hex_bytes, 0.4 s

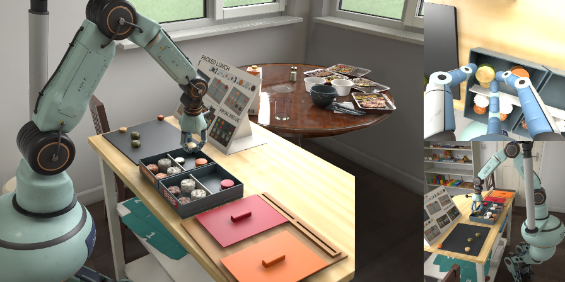R -68 676 1287, -4 98 19, 26 19 -95, 27, tips 0 -43 147, 9 5 148, -9 6 148. Base. Camera 752, 0 45 89, 100 0 0

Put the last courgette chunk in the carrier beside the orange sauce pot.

80B80886E7F97E07EAEA5800800800800800800800800800800800800
